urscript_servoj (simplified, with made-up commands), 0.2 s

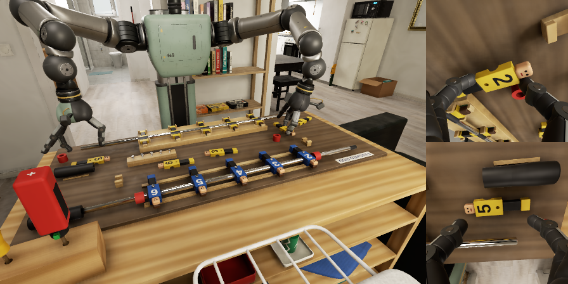R joints 124 58 -134 97 -73 15 -144, 521 -420 86, 0 0 -100, -1 -100 0, 76, tips 0 -47 145, 23 102 129, 0 46 147, -23 101 131. L joints 107 40 -124 77 -68 32 -81, 587 299 51, -12 -22 -97, 88 -47 0, 53, tips 0 37 144, 23 -96 135, 0 -34 146, -23 -94 137. Torso joints 672. Base. Camera 1250 -247 424, -83 29 -47, 34 94 -2
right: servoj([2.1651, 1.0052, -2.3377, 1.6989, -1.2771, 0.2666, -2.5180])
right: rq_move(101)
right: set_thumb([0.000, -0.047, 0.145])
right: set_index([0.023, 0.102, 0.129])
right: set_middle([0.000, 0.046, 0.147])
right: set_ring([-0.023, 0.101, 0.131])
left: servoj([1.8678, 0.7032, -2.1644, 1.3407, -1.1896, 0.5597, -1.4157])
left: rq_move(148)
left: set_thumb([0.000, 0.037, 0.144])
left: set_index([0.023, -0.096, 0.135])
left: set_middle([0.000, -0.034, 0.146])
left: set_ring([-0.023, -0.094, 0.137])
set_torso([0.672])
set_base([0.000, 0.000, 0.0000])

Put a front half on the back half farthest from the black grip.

right: servoj([2.1662, 1.0070, -2.3376, 1.7020, -1.2773, 0.2650, -2.5164])
right: rq_move(57)
right: set_thumb([0.000, -0.060, 0.145])
right: set_index([0.023, 0.103, 0.130])
right: set_middle([0.000, 0.058, 0.147])
right: set_ring([-0.023, 0.103, 0.129])
left: servoj([1.9424, 0.7910, -2.1221, 1.5518, -1.2262, 0.5106, -1.3048])
left: rq_move(178)
left: set_thumb([0.000, 0.026, 0.143])
left: set_index([0.023, -0.090, 0.140])
left: set_middle([0.000, -0.019, 0.144])
left: set_ring([-0.023, -0.088, 0.141])
set_base([0.000, 0.000, 0.0001])
